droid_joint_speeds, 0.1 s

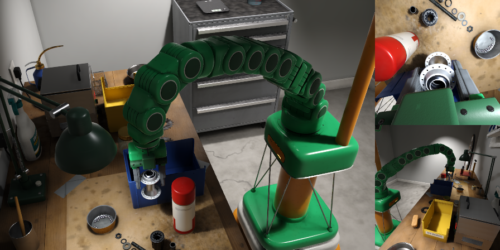R joints -28 18 1 6 3 33 -59, 739 361 161, 1 8 -100, 100 -8 0, 55. Camera 812 1074 898, -19 -77 -61, -97 25 -1

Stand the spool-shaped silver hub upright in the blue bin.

[0.03, -0.07, -0.01, -0.06, 0.00, 0.14, 0.09, 0.51]
